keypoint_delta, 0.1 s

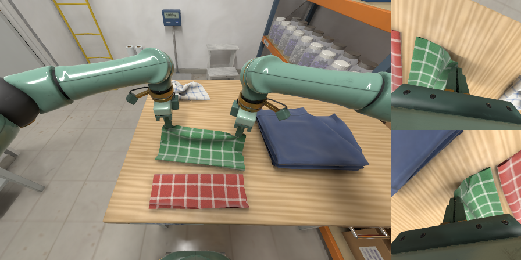R 149 383 311, 0 100 1, -37 1 -93, 2. L -95 384 351, 1 100 0, -9 0 100, 2. Base. Head 0 50. Camera 1251, 0 77 64, 100 0 0

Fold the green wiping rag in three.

R499495488497499503501499493 L499495488501500503494500494 B500500500
